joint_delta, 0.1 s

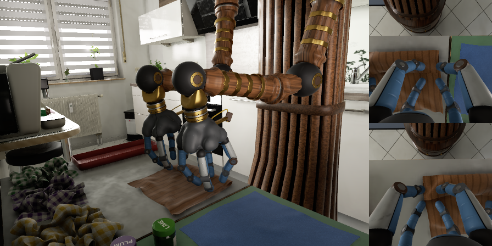R joints -37 16 23 85 -3 -110 -30, 574 -49 795, -20 1 -98, 70 70 -14, 45, tips 0 -33 179, 32 0 179, 0 32 179, -32 0 179. L joints -20 13 12 88 -1 -111 -37, 576 146 795, -20 0 -98, -69 71 14, 46, tips 0 33 179, 33 0 178, 0 -33 179, -33 0 179. Torso joints 493. Base. Camera 1007 630 1100, -58 -79 -22, -80 60 -5

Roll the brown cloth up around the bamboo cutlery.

R500500499507500493501501t500500500i500500500m500500500 L501502500505500493499518t500510500i511500500m500489500r490500500 B500500500
